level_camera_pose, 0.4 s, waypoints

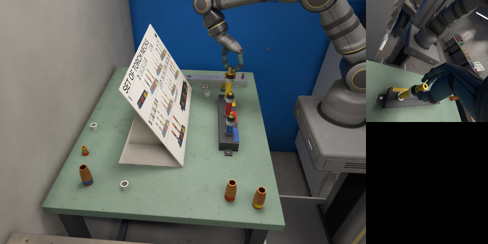R 158 454 825, 0 100 0, 78 0 -63, 21, tips 12 22 104, 20 56 105, 5 57 105. Base. Camera 627, 0 64 77, 100 0 0
R539614456500600500578500437021t500500500i500500500m500500500 B500500500

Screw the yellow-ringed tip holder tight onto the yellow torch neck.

R539614456500600500582500443019t500502500i500497500m500497500
